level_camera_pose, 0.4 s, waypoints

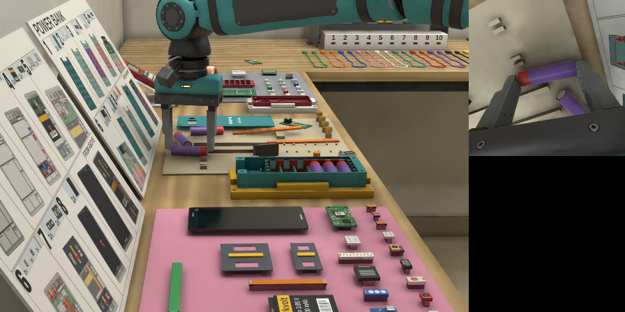R -76 359 1164, 0 100 -1, -99 0 15, 64. Camera 1208, 0 31 95, 100 -1 0
R481590541500600499401500515064

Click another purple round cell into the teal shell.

R484574538500600499400500502054
